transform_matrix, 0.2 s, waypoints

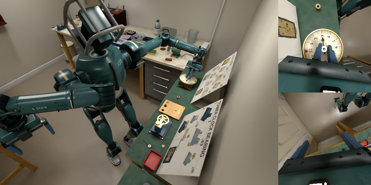R 212 -438 1151, 0 0 -100, 0 100 0, 110. L 296 578 933, -4 -48 -88, -100 8 0, 19. Base. Camera 694 -318 1671, -53 47 -71, 69 72 -3
right matrix: -1.000 0.000 0.002 0.212 0.000 1.000 0.000 -0.438 -0.002 0.000 -1.000 1.151; gripper: 0.110
left matrix: -0.073 -0.997 -0.035 0.296 -0.875 0.081 -0.476 0.578 0.478 -0.004 -0.879 0.933; gripper: 0.019
base: 0.000 0.000 0.000

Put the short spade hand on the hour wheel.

left matrix: -0.073 -0.997 -0.035 0.297 -0.875 0.081 -0.477 0.578 0.478 -0.004 -0.878 0.933; gripper: 0.028
